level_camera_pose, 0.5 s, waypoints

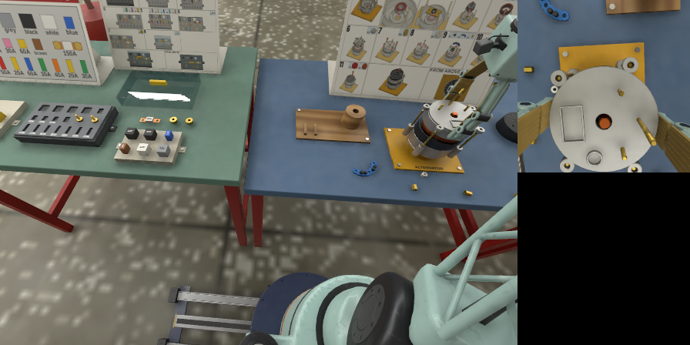R 561 486 492, 0 100 0, 27 0 96, 130. Base. Camera 1443, 0 85 53, 100 0 0
R640621373500600500527500596130 B500500500

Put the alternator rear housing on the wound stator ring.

R640624373500600500527500596120
